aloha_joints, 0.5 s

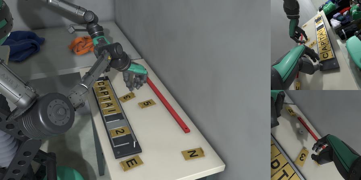R joints 31 15 -55 91 11 -64 35, 478 33 58, 2 1 -100, 93 37 2, 11, tips 15 34 124, 23 60 125, 6 59 125, -10 40 66, -22 39 59. L joints 37 64 -63 102 96 -45 -56, 392 202 63, 0 -2 -100, -27 96 -2, 11, tips 14 -34 124, 23 -60 125, 6 -60 125, -10 -41 66, -21 -39 59. Torso joints 361. Camera 228 -741 608, 26 78 -57, 95 -32 0
[0.642, 1.125, -1.097, 1.786, 1.676, -0.786, -0.975, 0.11, 0.014, -0.034, 0.124, 0.023, -0.060, 0.125, 0.006, -0.060, 0.125, -0.010, -0.041, 0.066, -0.021, -0.039, 0.059, 0.534, 0.268, -0.961, 1.594, 0.191, -1.114, 0.618, 0.11, 0.015, 0.034, 0.124, 0.023, 0.060, 0.125, 0.006, 0.059, 0.125, -0.010, 0.040, 0.066, -0.022, 0.039, 0.059, 0.361]

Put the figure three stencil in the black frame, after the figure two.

[0.642, 1.123, -1.097, 1.785, 1.676, -0.788, -0.979, 0.11, 0.015, -0.035, 0.124, 0.023, -0.060, 0.125, 0.006, -0.059, 0.125, -0.010, -0.041, 0.065, -0.022, -0.039, 0.059, 0.546, 0.188, -0.991, 1.480, 0.138, -1.079, 0.662, 0.11, 0.015, 0.033, 0.124, 0.023, 0.059, 0.125, 0.006, 0.059, 0.125, -0.010, 0.041, 0.065, -0.021, 0.039, 0.059, 0.361]
